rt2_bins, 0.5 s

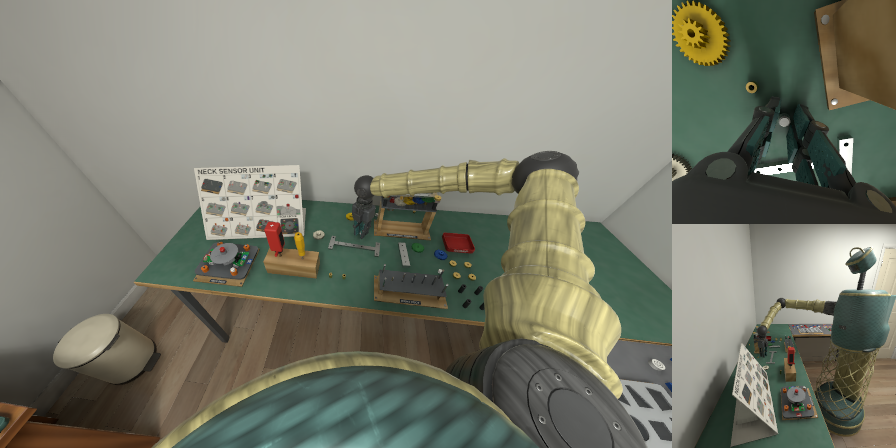R 705 -421 19, -1 0 -100, -90 -44 1, 20. Base. Head -24 44. Camera 125 -35 725, 66 -30 -69, -41 -91 0

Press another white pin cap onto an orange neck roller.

0 128 129 140 128 128 128 255 128 128 128 128 128
